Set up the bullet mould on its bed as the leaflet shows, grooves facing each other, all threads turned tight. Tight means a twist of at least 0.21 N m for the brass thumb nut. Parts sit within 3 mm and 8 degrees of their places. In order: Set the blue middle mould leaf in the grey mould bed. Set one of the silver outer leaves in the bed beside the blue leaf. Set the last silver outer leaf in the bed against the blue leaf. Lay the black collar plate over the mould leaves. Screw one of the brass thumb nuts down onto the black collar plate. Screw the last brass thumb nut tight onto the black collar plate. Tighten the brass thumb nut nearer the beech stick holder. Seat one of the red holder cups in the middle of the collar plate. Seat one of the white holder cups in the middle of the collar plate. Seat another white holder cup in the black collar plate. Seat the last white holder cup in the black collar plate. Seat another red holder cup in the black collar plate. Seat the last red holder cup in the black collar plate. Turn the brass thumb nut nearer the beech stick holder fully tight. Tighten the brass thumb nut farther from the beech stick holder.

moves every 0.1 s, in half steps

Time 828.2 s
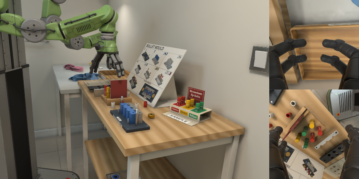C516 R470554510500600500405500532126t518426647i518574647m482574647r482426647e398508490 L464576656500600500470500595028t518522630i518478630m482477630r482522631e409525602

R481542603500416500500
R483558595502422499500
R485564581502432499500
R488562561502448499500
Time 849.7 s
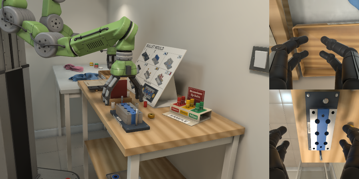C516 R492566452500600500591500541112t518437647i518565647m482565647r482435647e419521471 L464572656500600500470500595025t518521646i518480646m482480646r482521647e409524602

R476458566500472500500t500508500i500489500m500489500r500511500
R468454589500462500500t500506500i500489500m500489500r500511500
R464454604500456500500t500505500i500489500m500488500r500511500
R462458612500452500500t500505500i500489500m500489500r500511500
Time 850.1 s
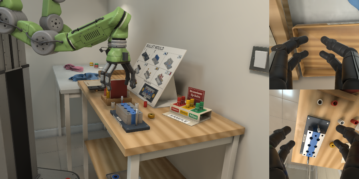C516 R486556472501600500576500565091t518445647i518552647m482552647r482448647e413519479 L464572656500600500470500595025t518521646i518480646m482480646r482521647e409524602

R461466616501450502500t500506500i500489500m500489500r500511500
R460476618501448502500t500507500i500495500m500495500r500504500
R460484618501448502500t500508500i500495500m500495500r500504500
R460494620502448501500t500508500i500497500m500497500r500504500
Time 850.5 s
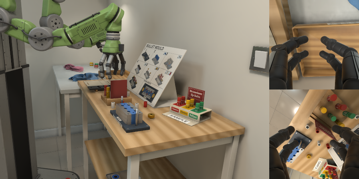C516 R479552494500600499550500587077t518452647i518545647m482545647r482454647e406516487 L464572656500600500470500595025t518521646i518480646m482480646r482521647e409524602

R460504620502448501500t500500501i500493499m500493499r500507499
R458514619502448501500t500509499i500479497m500479497r500521497
R458524617502450501500t500501500i500499500m500499500r500501500
R461534614501450502500t500503500i500505501m500505501r500496501
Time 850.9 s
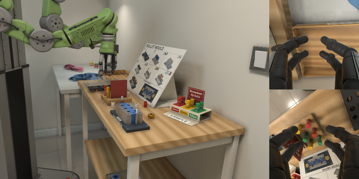C516 R469556523500600499509501600059t518459647i518534646m482534646r482466646e402518494 L464572656500600500470500595025t518521646i518480646m482480646r482521647e409524602

R462542610502452501500t500499500r500490501
R463550606502454501500i500505500
R464554602502456501500
R469552591502462499500
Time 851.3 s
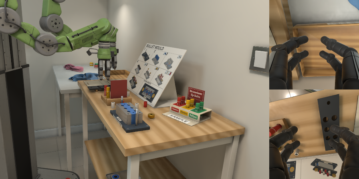C516 R462567546500600499475501597067t518458647i518542647m482542647r482458647e401523502 L464572656500600500470500595025t518521646i518480646m482480646r482521647e409524602

R475548572502470499500
R481540549502478501500
R489532526502488501500
R495522509502496499500
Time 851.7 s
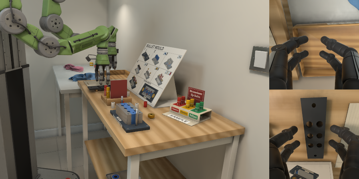C516 R459574556500600499462501593067t518458647i518542647m482542647r482458647e401526507 L464572656500600500470500595025t518521646i518480646m482480646r482521647e409524602

R498510499502498499500
R499500498
hold
hold
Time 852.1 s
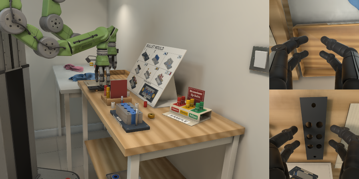C516 R459576556500600500461500592067t518458647i518542647m482542647r482458647e401526507 L464572656500600500470500595025t518521646i518480646m482480646r482521647e409524602

R498508499
R496520499
R496524499
R499522498t500503500i500497500m500497500r500503500
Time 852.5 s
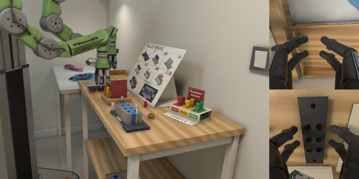C516 R459580556500600500462500592067t518458647i518542647m482542647r482458646e401528506 L464572656500600500470500595025t518521646i518480646m482480646r482521647e409524602

R499518498t500508500i500492500m500492500r500508500
R497514497t500503500i500496500m500496500r500504500
R496508499t500512498i500482497m500482497r500518497
Rt500503500i500497500m500497500r500503500
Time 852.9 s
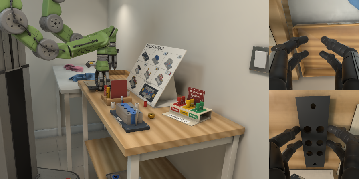C516 R459583556500600500462500592054t518464646i518535646m482535647r482465646e400528506 L464572656500600500470500595025t518521646i518480646m482480646r482521647e409524602

Rt500501500i500501500r500499500
R499498498t500509499i500487498m500486498r500514498
Rt500519495i500472492m500472492r500528492
Rt500526492i500463487m500463486r500537487
R499496498t500523493i500467489m500466488r500534489
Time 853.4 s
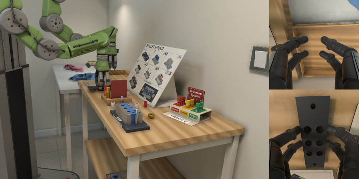C516 R459583556500600500462500592049t518467646i518533646m482533646r482467646e400528506 L464572656500600500470500595025t518521646i518480646m482480646r482521647e409524602

R499482496500502500500t500521495i500470491m500470490r500530491
R501464488500506500500t500519495i500472492m500472491r500528492
R512446464500516500500t500517496i500474493m500474492r500526493
R521434437500526500500i500475493m500475493r500525493
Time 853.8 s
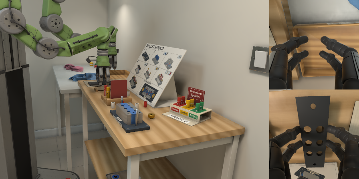C516 R461574551500600500469500595050t518467646i518533646m482533646r482467646e401527505 L464572656500600500470500595025t518521646i518480646m482480646r482521647e409524602

R529428415500536500500t500516496i500476494m500476493r500524494
R535430402500544500500
R539436394500546500500i500477494
R539440392498548501500
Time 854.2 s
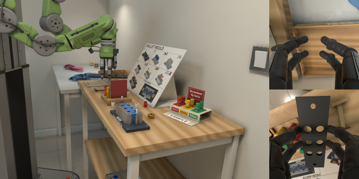C516 R469560530500600501501499600050t518467646i518533646m482533646r482467646e402523498 L464572656500600500470500595025t518521646i518480646m482480646r482521646e409524602

R538450388498550501500
R541460385498550499500
R542474381498552499500
R543484379498554499500
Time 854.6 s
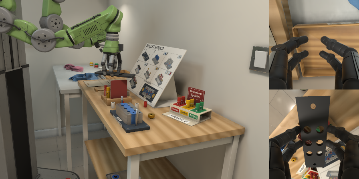C516 R478553505500600501538499592050t518467646i518533646m482533646r482467646e406518491 L464572656500600500470500595025t518521646i518480646m482480646r482521647e409524602

R543494379498554499500
R543502379498554499500
R543510379500554500500
R542516381498552499500
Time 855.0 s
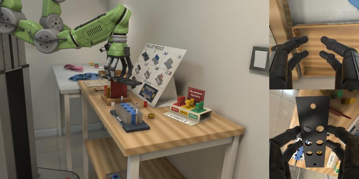C516 R487554480500600501572500570050t518467646i518533646m482533646r482467646e414518483 L464572656500600500470500595025t518521646i518480646m482480646r482521647e409524602

R539526386498550499500
R537532394498548499500
R530536411499540498500
R523536430499530498500
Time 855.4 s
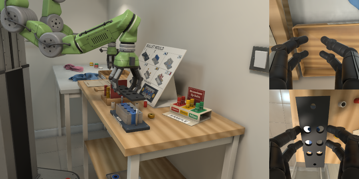C516 R495562458499600501590500543050t518467646i518533646m482533646r482467646e422520474 L464572656500600500470500595025t518521646i518480646m482480646r482521647e409524602

R513532458499518498500
R505524481499508498500
R500514494
R498502499
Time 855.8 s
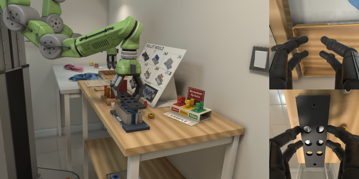C516 R496566454500600501593500538050t518467646i518533646m482533646r482467646e424522472 L464572656500600500470500595025t518521646i518480646m482480646r482521647e409524602

hold
Re498466501
hold
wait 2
R498502499500502500500
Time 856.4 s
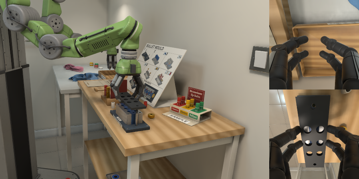C516 R496566454500600500593500538050t518467646i518533646m482533646r482467646e423522472 L464572656500600500470500595025t518521646i518480646m482480646r482521647e409524602

R498506501
R498508501
R498508499
R499508498
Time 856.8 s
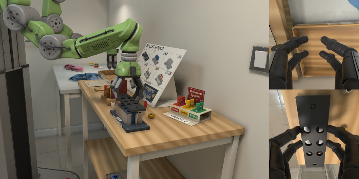C516 R496568455500600500593500537050t518467646i518533646m482533646r482467646e423523472 L464572656500600500470500595025t518521646i518480646m482480646r482521647e409524602

R498508499
R498508499
R498506499
hold
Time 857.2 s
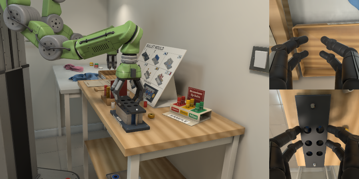C516 R497570455500600500593500537050t518467646i518533646m482533646r482467646e423523472 L464572656500600500470500595025t518521646i518480646m482480646r482521647e409524602

R496500499
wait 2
R498498499
R498500499
R498502499
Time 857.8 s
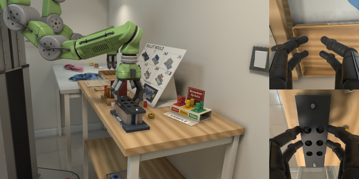C516 R497570455500600500593500537050t518467646i518533646m482533646r482467646e423523472 L464572656500600500470500595025t518521646i518480646m482480646r482521647e409524602

R496506499
R496506499
R496506499
R498506499
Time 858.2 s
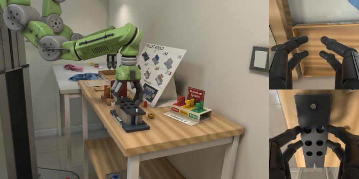C516 R496572455500600500593500537050t518467646i518533646m482533646r482467646e423524472 L464572656500600500470500595025t518521646i518480646m482480646r482521647e409524602

hold
hold
hold
Rt500508499i500488498m500488498r500512498 L511498490500498500500
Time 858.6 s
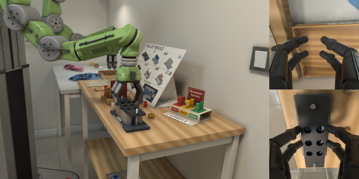C516 R496573455500600500593500537050t518467646i518533646m482533646r482467646e423524472 L464572656500600500470500595025t518521646i518480646m482480646r482521646e409524602

Rt500499500i500499500m500499500r500501500 L526498480500494500500
R498488499i500501500m500501500r500499500 L547498465500488500500
R498476499t500499500i500502500m500501500r500499500 L567498452500484500500
R498464499t500499500i500502500m500502500r500499500 L584498442500480500500
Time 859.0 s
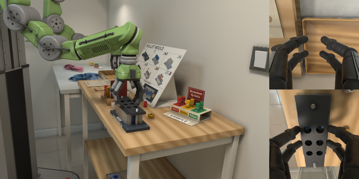C516 R496571455500600500593500537054t518465646i518535646m482535647r482465647e423523472 L471572650500600500464500593025t518521647i518480646m482480646r482521647e414524602

R498458499t500505499i500493499m500493499r500507499 L592498436501478498500
R498464499t500516497i500476495m500476494r500523495 L595496432501476498500
R496476499t500527492i500462487m500462486r500537487 L595496432499476498500
Rt500499501i500502501m500501501r500499501 L597498433499478498500
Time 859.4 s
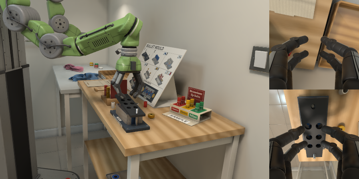C516 R496563455500600500593500537020t518479644i518516642m482515642r482483642e424521472 L494572634499600500447499585025t518521647i518480646m482480646r482521647e426522601

R498496499t500495503i500509504m500509504r500492504 L594500434501478498500
Rt500493504i500511506m500511507r500490506 L590500435501478498500
Rt500512498i500486497m500486497r500514497 L582502441499480498500
Rt500501501i500500501m500500501r500500501 L567508452499484498500
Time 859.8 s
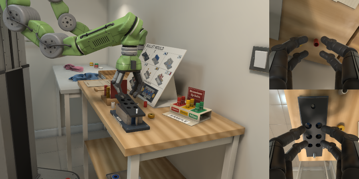C516 R497563455500600500593500537030t518476646i518522646m482521646r482478646e424521472 L512573622499600501435499576025t518521646i518480646m482480646r482521647e441517598

R496498499t500502500i500498500m500498500r500502500 L549514463499488498500
Rt500496502i500508503m500509503r500492503 L526518480
Ri500505501m500505501r500495501 L510520492501496496500
Ri500504501 L501512498
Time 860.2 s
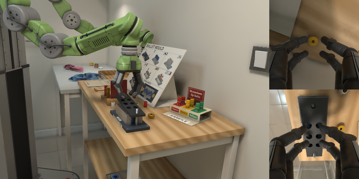C516 R497563455500600500593500537025t518478647i518520646m482520647r482480646e424521472 L522577615500600500429500571025t518521647i518480646m482480646r482521646e447514596

hold
hold
hold
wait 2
L496498501
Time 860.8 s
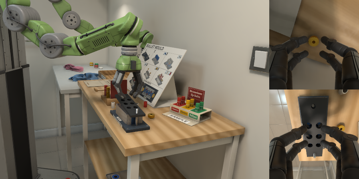C516 R497563455500600500593500537027t518478647i518522647m482522647r482478647e424521472 L522578615500600500429500571025t518521647i518480646m482480646r482521646e446514596

hold
hold
hold
L497510497
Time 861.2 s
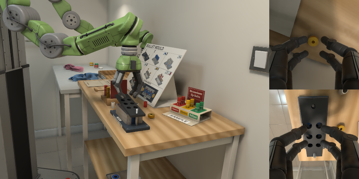C516 R496563455500600500593500537027t518478647i518522647m482522647r482478647e424521472 L522578616501600500429500571025t518521647i518480646m482480646r482521646e446515596

L497520497
L499524496
L501520496t500497500i500502500m500502500r500497500
L499518498t500495500i500505500m500505500r500495500
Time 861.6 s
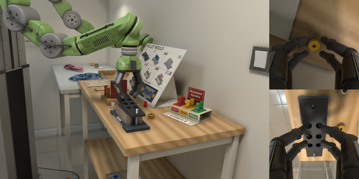C516 R497563455500600500593500537027t518478647i518522647m482522647r482478647e424521472 L522583615500600500429500571023t518519646i518480646m482480646r482520647e447515596

L496514499
Lt500495500i500505500m500505500r500495500
L496500499500500500500t500495500i500505500m500505500r500495500
Lt500495500i500505500m500505500r500495500
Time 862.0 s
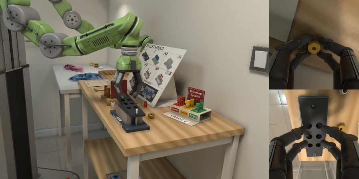C516 R496563455500600500593500537027t518478647i518522647m482522647r482478647e424521472 L522585615500600500429500571011t518513647i518486647m482486647r482514647e447515596

L498498499t500495500i500505500m500505500r500495500
Lt500495500i500505500m500505500r500495500
Lt500495500i500505500m500505500r500495500
Lt500495500i500505500m500500499r500500499
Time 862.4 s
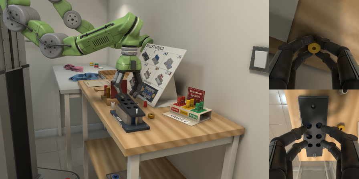C516 R497563455500600500593500537027t518478647i518522647m482522647r482478647e424521472 L522585615500600500429500571001t519508647i518491647m482490647r482510647e447515596

Lt500498500i500501500m500502499r500498499
Lt500496498i500506497m500508497r500492497
L494484500t500493496i500512494m500514495r500486495
L489468503
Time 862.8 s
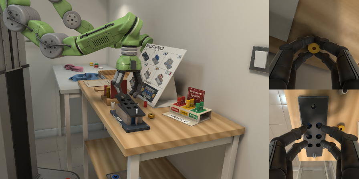C516 R497563455500600500593500537027t518478647i518522647m482522647r482478647e424521472 L522583615500600500429500571000t519506646i518493646m482493646r482507646e446515596

L467454514500494500500t500493497m500512495r500488495
L441446528500488500500t500493497i500511495m500511495r500489495
L412450541500484500500t500492496i500513494m500513494r500487494
L395460551499480502500t500491495i500514493m500514493r500486493
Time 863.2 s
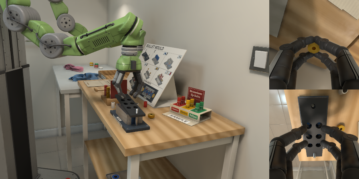C516 R497563455500600500593500537027t518478647i518522647m482522647r482478647e424521472 L511574621501600501424501565000t519505646i518494646m482494646r482506646e436520597

L389476553499478502500t500490495i500515493m500515493r500485493
L391488552499478502500
L403496544499480502500
L419498538499484502500
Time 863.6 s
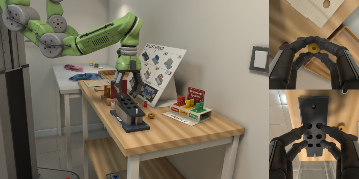C516 R496563455500600500593500537027t518478647i518522647m482522647r482478647e424521472 L486570633501600500414501551000t519505646i518494646m482494646r482506646e420526598

L441498528499488502500
L460498518499492502500
L478500511
L491500504501498502500
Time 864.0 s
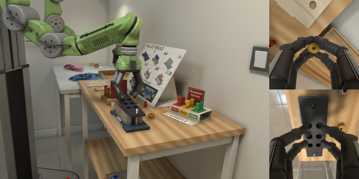C516 R496563455500600500593500537027t518478647i518522647m482522647r482478647e424521472 L479570636501600500412501547000t519505646i518494646m482494646r482506646e415527598

hold
hold
B500499500
B501493500
